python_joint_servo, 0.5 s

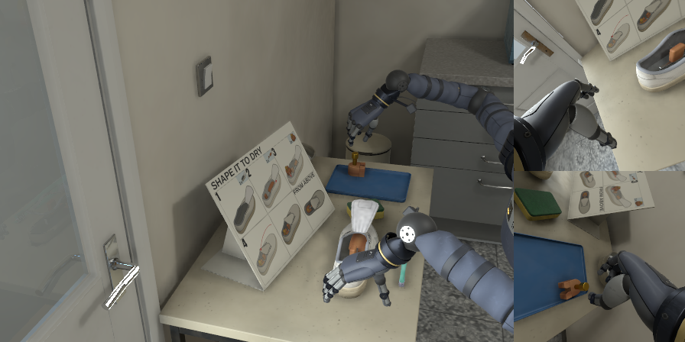R joints 103 81 -83 106 92 -68 -20, 521 -396 132, 21 -23 -95, 75 66 0, 26, tips 15 18 124, 15 75 126, 6 43 74, -10 41 66, -21 39 60. L joints 110 79 -93 118 83 -71 33, 490 333 111, 0 -2 -100, -99 14 0, 96, tips 15 13 123, 21 -106 124, 4 -106 125, -13 -107 122, -28 -105 102. Torso joints 504. Camera 485 1271 905, 19 -86 -47, -98 -20 -4
right.servo_j([1.800, 1.406, -1.454, 1.857, 1.611, -1.184, -0.352])
right.gripper.move(0.026)
right.move_thumb(0.015, 0.018, 0.124)
right.move_index(0.015, 0.075, 0.126)
right.move_middle(0.006, 0.043, 0.074)
right.move_ring(-0.010, 0.041, 0.066)
right.move_little(-0.021, 0.039, 0.060)
left.servo_j([1.919, 1.384, -1.616, 2.060, 1.445, -1.240, 0.577])
left.gripper.move(0.096)
left.move_thumb(0.015, 0.013, 0.123)
left.move_index(0.021, -0.106, 0.124)
left.move_middle(0.004, -0.106, 0.125)
left.move_ring(-0.013, -0.107, 0.122)
left.move_little(-0.028, -0.105, 0.102)
torso.move(0.504)

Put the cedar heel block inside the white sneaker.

right.servo_j([1.779, 1.412, -1.461, 1.853, 1.614, -1.161, -0.378])
right.move_index(0.015, 0.075, 0.125)
right.move_ring(-0.010, 0.041, 0.067)
right.move_little(-0.021, 0.039, 0.059)
left.move_thumb(0.015, 0.012, 0.123)
left.move_ring(-0.013, -0.106, 0.122)
left.move_little(-0.028, -0.104, 0.103)
